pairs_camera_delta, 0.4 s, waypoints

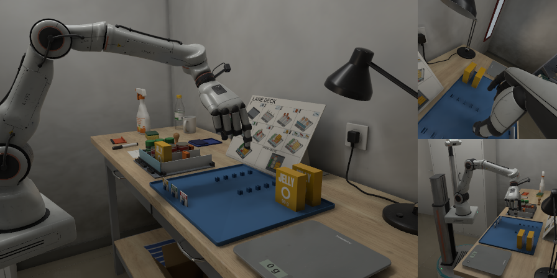R 83 0 1052, 18 92 34, 51 21 -84, 68, tips 22 5 176, 21 127 178, 9 62 105, -14 57 94, -30 55 84. Base. Camera 423, -2 -97 -23

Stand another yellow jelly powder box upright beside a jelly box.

position x=+115 y=+36 z=-87 rotation rx=-0.3 ry=+0.7 rz=-0.7 grip=-1 thumb thumb_x=+0 thumb_y=+0 thumb_z=+0 index index_x=+0 index_y=+1 index_z=+0 middle middle_x=+0 middle_y=+0 middle_z=+0 ring ring_x=+0 ring_y=+0 ring_z=+0 little little_x=+1 little_y=+0 little_z=+0 | base forward=+0 left=+0 turn_left=+0.0
